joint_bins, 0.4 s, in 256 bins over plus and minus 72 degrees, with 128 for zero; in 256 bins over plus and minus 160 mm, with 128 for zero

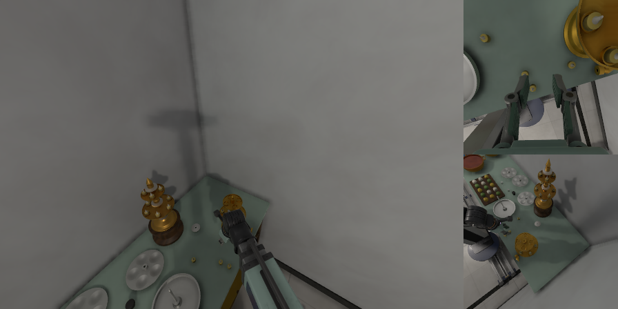R joints -54 88 13 13 5 -74 160, 351 450 151, 7 25 -97, 96 -28 0, 36. Torso joints 699. Base. Camera 31 216 909, 71 43 -56, 52 -85 0

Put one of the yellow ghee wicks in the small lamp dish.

120 117 139 139 122 121 138 95 128 128 128 128
